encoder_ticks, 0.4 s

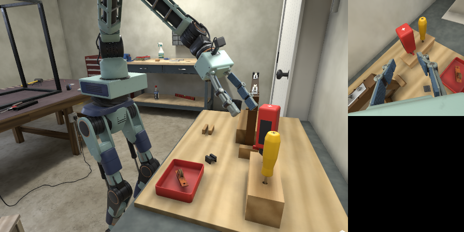R joints 41 41 41 105 -113 29 -73, 699 -156 218, 69 -27 -68, -39 -92 -3, 65. Torso joints 417. Camera 835 -728 398, -50 79 -35, 85 53 -3
2509,2517,2512,3247,766,2382,1217,65,417

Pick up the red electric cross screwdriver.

2623,2626,2545,3205,454,2273,1257,65,417
